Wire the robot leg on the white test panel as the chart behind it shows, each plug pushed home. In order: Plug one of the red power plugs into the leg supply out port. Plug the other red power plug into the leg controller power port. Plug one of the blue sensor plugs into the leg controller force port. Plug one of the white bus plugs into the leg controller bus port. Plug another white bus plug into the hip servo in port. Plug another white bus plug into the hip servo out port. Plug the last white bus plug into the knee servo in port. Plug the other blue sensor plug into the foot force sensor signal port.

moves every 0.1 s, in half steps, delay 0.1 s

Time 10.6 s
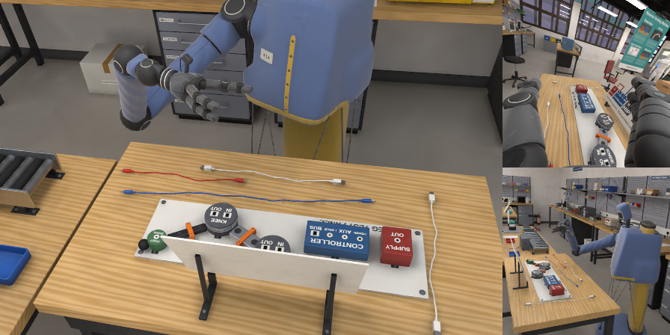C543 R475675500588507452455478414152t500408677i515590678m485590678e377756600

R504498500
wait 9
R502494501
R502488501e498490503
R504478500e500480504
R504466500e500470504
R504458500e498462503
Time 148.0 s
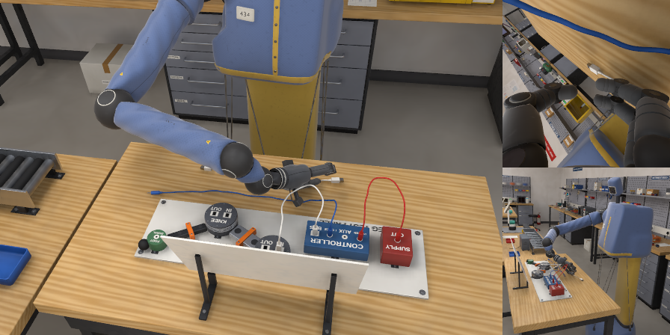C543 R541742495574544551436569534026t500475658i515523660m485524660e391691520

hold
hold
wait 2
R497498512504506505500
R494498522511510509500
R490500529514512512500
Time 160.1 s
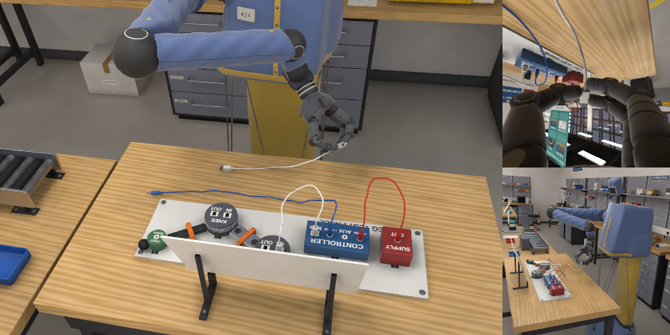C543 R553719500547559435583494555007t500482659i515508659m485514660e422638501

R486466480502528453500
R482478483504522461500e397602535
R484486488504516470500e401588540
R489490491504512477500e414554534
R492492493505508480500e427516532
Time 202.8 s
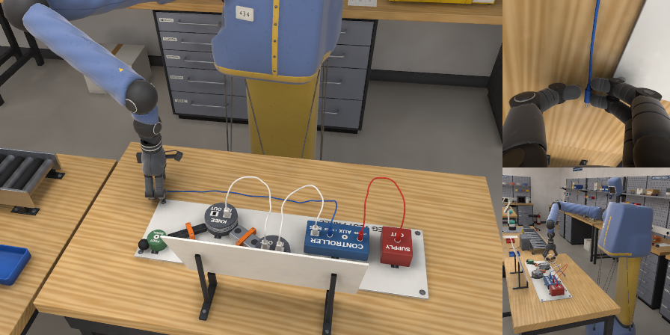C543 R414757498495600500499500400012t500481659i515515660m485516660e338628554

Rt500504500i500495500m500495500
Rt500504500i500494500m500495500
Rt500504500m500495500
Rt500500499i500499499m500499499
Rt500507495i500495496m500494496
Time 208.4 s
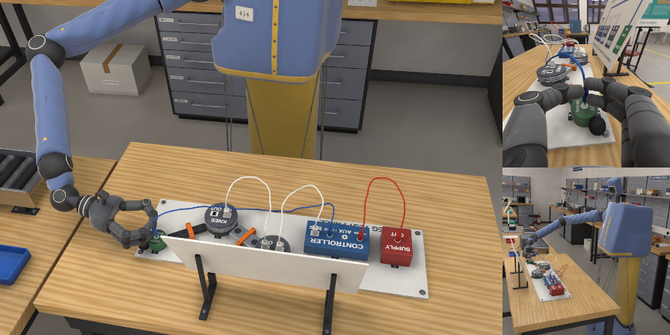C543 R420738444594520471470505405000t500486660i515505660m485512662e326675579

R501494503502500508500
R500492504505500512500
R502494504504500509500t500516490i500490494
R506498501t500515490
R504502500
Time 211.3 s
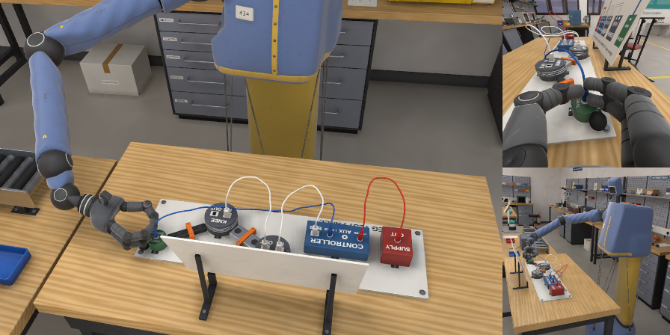C543 R420741444592526472469505405000t500486660i515505660m485512662e327673577

R503518502
R503520502
R502498501500500500500
hold
R502498501500500500500
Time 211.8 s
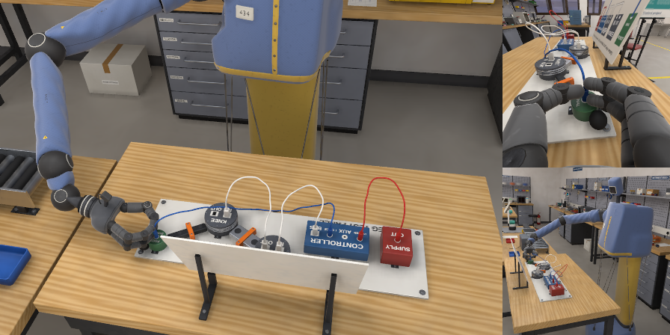C543 R420742444592526472469505405000t500485661i515505660m485511662e327673577

hold
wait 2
Rt500520486i500487491m500482489
R501498503t500509494i500499498m500493496
Rt500490503i500520506m500514505
R496496502t500476506i500528509m500526507
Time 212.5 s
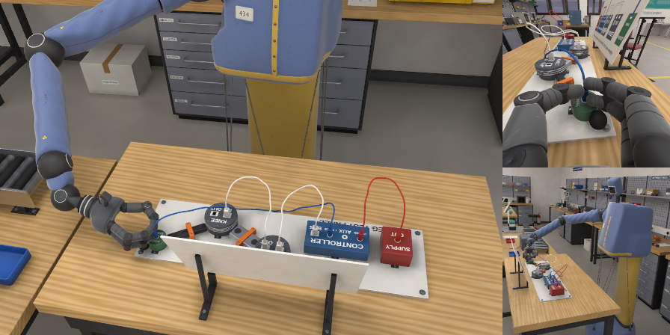C543 R420742444592526472469505405000t500485661i515505660m485511662e327673577

R487492506t500470507i500536508m500530507
R476486509t500480504i500522503m500519503
R454476515
R437466521t500499501
R433456524e481468526
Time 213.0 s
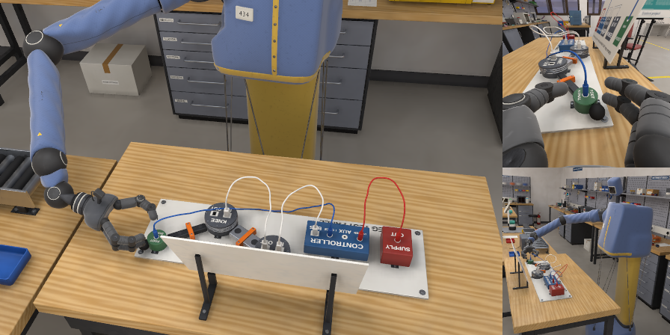C543 R411739447592526471469505405060t500458667i515541669m485540669e323670583

R438452524501500503500
R447448536500506504500
R455446550500512507500
R471450562500514507500i500499500
R490456566499516506500
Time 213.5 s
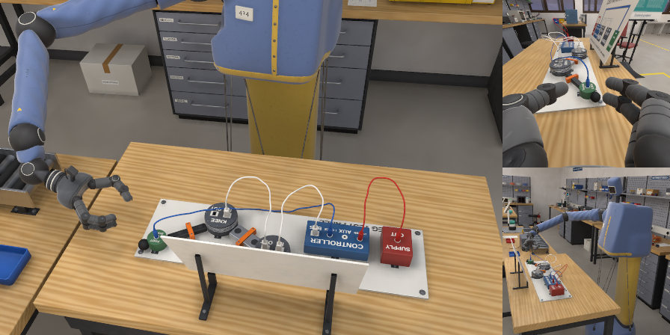C543 R396727455590529467464504407060t500458668i515541669m485540669e317662597

R501464570498518508500e475480596
R507466568498518508500e480478592
R509470556499514506500e487484575
R507480543499510502500e492488558
R505488524e496494530
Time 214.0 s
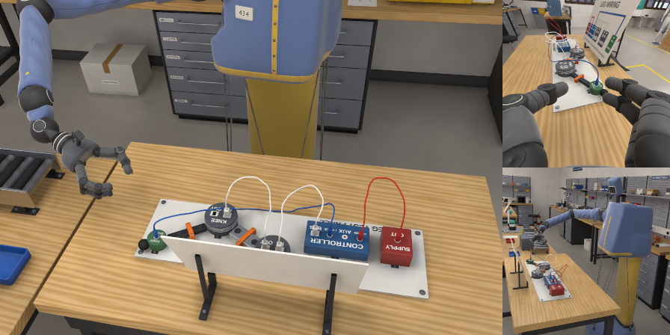C543 R395718472581535452449500414060t500458668i515540669m485540669e310656623

R502496508500500500500e499502509
hold
R503498499500500500500
R503496502
hold
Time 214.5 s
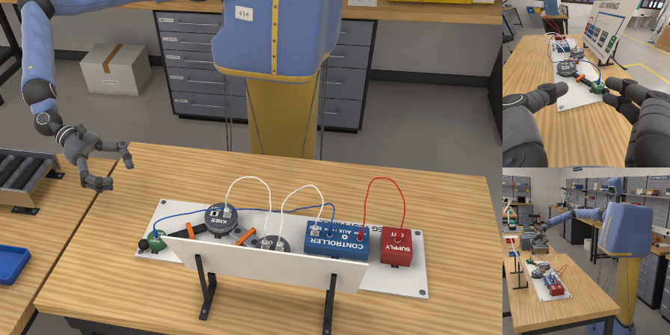C543 R395717475580535450447500415060t500458668i515540669m485540669e310655627

hold
hold
hold
hold
hold
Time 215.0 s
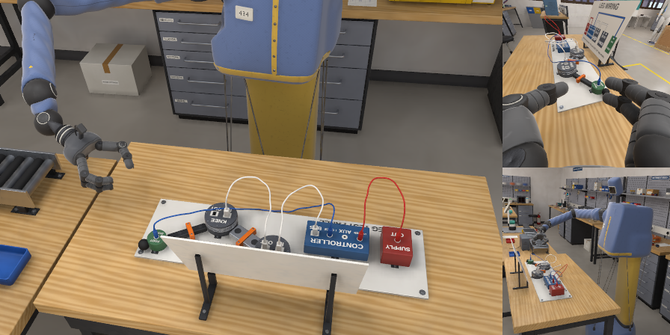C543 R396717475580535450447500415060t500458668i515540669m485540669e310655627

hold
hold
hold
hold
hold
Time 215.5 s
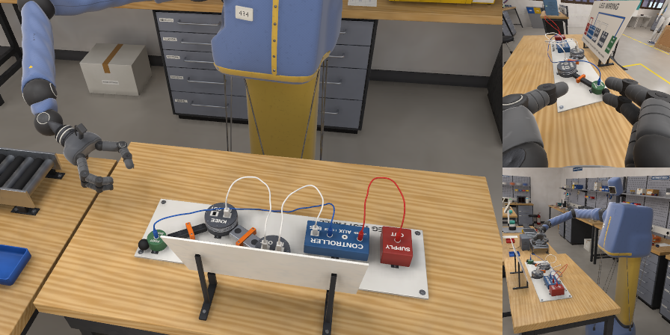C543 R396717475580535450447500415060t500458668i515540669m485540669e310655627

done
